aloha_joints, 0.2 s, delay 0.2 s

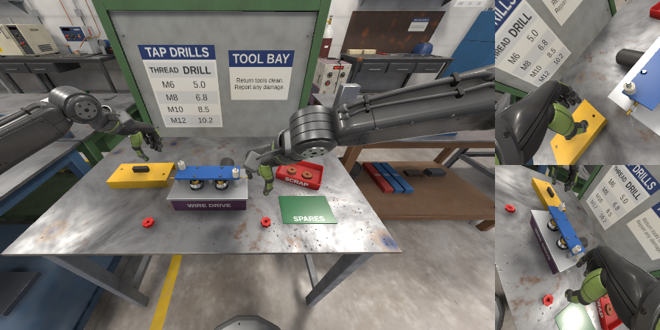R joints 133 30 -119 121 86 -44 60, 418 -26 995, 1 0 -100, 82 58 1, 35, tips 15 12 124, 15 81 125, 6 43 74, -10 40 67, -21 39 60. L joints 98 62 -85 91 87 -66 12, 558 320 991, 0 -1 -100, -95 31 0, 41, tips 15 -20 124, 21 -74 125, 4 -78 125, -12 -78 121, -28 -81 109. Torso joints 340. Base. Head 0 40. Camera 107 1 1318, 77 0 -64, 0 -100 0
[1.711, 1.087, -1.477, 1.593, 1.513, -1.148, 0.215, 0.42, 0.015, -0.020, 0.124, 0.021, -0.074, 0.125, 0.004, -0.078, 0.125, -0.012, -0.078, 0.121, -0.028, -0.081, 0.109, 2.325, 0.532, -2.083, 2.120, 1.500, -0.774, 1.051, 0.37, 0.015, 0.012, 0.124, 0.015, 0.081, 0.125, 0.006, 0.043, 0.074, -0.010, 0.040, 0.067, -0.021, 0.039, 0.060, 0.340, 0.000, 0.000, 0.000, 0.000, 0.698]

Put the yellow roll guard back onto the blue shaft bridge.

[1.651, 1.112, -1.524, 1.439, 1.460, -1.052, 0.228, 0.36, 0.015, -0.021, 0.124, 0.021, -0.071, 0.125, 0.004, -0.071, 0.125, -0.012, -0.072, 0.121, -0.028, -0.073, 0.109, 2.233, 0.593, -2.172, 2.280, 1.182, -0.757, 1.273, 0.33, 0.015, 0.016, 0.124, 0.015, 0.075, 0.125, 0.006, 0.043, 0.075, -0.010, 0.040, 0.066, -0.021, 0.039, 0.059, 0.339, 0.000, 0.000, 0.000, 0.001, 0.698]
